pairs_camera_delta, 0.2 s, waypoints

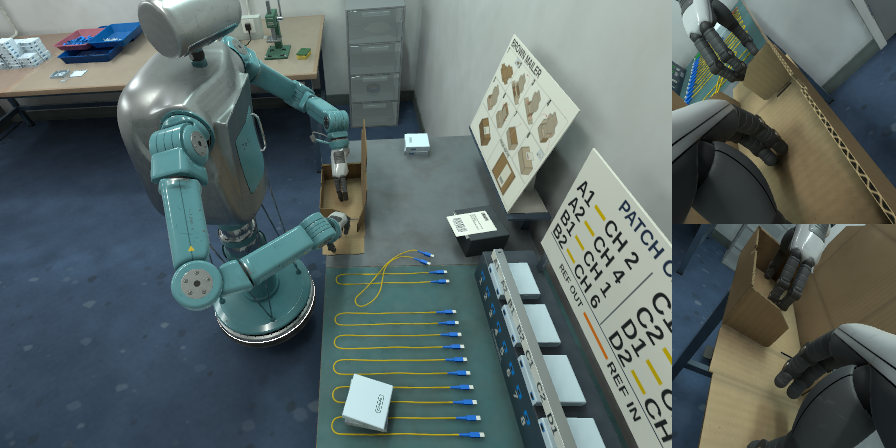R 6 45 1037, 12 58 81, 39 -78 50, 52, tips 15 13 124, 21 80 125, 4 80 125. L 20 -121 1210, 14 68 72, -7 -72 69, 80, tips 15 2 124, 21 -94 125, 4 -92 125. Base. Camera 1621, -7 -68 -73

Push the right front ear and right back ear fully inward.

R: position x=+40 y=+13 z=-15 rotation rx=+2.0 ry=+3.5 rz=+2.7 grip=+1 thumb thumb_x=+0 thumb_y=+0 thumb_z=+0 index index_x=+0 index_y=+0 index_z=+0 middle middle_x=+0 middle_y=-1 middle_z=+0 | L: position x=+0 y=+4 z=+7 rotation rx=+0.4 ry=-0.2 rz=+0.2 grip=-2 thumb thumb_x=+0 thumb_y=-2 thumb_z=+0 index index_x=+0 index_y=+0 index_z=+1 middle middle_x=+0 middle_y=-1 middle_z=+0 | base forward=+0 left=+0 turn_left=+0.0
